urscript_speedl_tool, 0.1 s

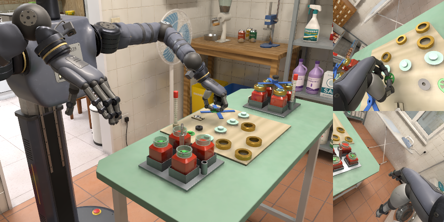R -167 269 626, 0 100 0, 96 -1 -28, 96, tips 15 -12 123, 21 106 124, 4 106 125, -13 107 122, -28 104 102. L 193 491 1146, 0 100 0, -93 0 36, 2, tips 18 -33 106, 18 -58 108, 7 -43 66, -10 -40 59, -21 -40 53. Base. Camera 557, 0 39 92, 100 1 0

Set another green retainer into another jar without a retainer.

speedl(in_tool([0.000, 0.000, 0.000, 0.00, 0.00, 0.00]), a=5) # right
rq_move(0) # right
set_thumb([0.000, 0.000, 0.000]) # right
set_index([0.000, 0.000, 0.000]) # right
set_middle([0.000, 0.000, 0.000]) # right
set_ring([0.000, 0.000, 0.000]) # right
set_little([0.000, 0.000, 0.000]) # right
speedl(in_tool([0.179, -0.011, -0.131, 0.00, 0.00, 0.00]), a=5) # left
rq_move(255) # left
set_thumb([0.000, 0.000, 0.000]) # left
set_index([0.000, 0.000, 0.000]) # left
set_middle([0.000, 0.000, 0.000]) # left
set_ring([0.000, 0.000, 0.000]) # left
set_little([0.000, 0.000, 0.000]) # left
set_base([0.000, 0.000, 0.00])
